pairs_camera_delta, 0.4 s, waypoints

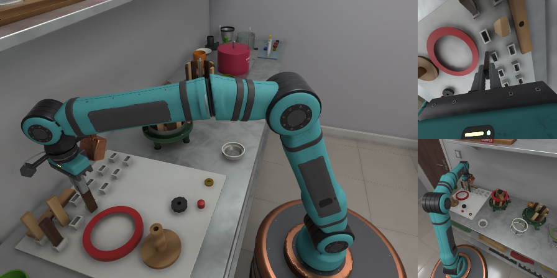R -358 136 730, 3 78 62, -87 -29 40, 10. Base. Camera 1499, -2 -78 -62

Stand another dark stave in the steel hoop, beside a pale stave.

position x=+21 y=-57 z=-16 rotation rx=+0.3 ry=+0.5 rz=+1.0 grip=-10 | base forward=+0 left=+0 turn_left=+0.0
